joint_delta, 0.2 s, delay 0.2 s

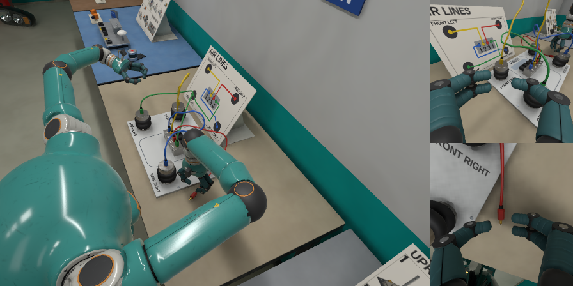R joints 124 24 -88 97 96 -78 152, 395 99 833, 1 -1 -100, 59 -80 2, 30, tips 0 -24 130, 12 23 130, -12 23 130. L joints -29 91 29 48 2 91 165, 364 656 965, 68 -66 -32, -70 -72 0, 30, tips 0 24 130, 12 -23 131, -12 -23 131. Torso joints 386. Base. Camera 162 -477 1668, 33 63 -70, 91 -41 6

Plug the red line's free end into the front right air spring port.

R463477473478461526529499t500500500i500501500m500501500 L500500501500500500500500t500500500i500500500m500500500 B500500500
